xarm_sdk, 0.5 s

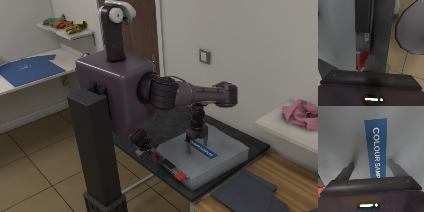R 447 -74 89, 0 0 -100, 98 -20 0, 100. L 272 72 45, 43 -9 -90, -88 18 -44, 0. Base. Camera -712 -973 1137, 62 62 -48, 68 -73 -6
right.set_servo_cartesian([446.9, -74.5, 89.0, 180.0, 0.0, 78.7])
right.set_gripper_position(775)
left.set_servo_cartesian([271.7, 72.1, 44.7, -153.7, -0.1, -101.7])
left.set_gripper_position(0)
base.move(0.0, 0.0, 0.0)

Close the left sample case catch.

right.set_servo_cartesian([446.2, -74.8, 79.7, 179.9, 0.0, 78.6])
right.set_gripper_position(776)
left.set_servo_cartesian([283.5, 70.3, 42.1, -153.2, -0.2, -101.5])
left.set_gripper_position(17)
base.move(0.2, 0.0, 0.0)
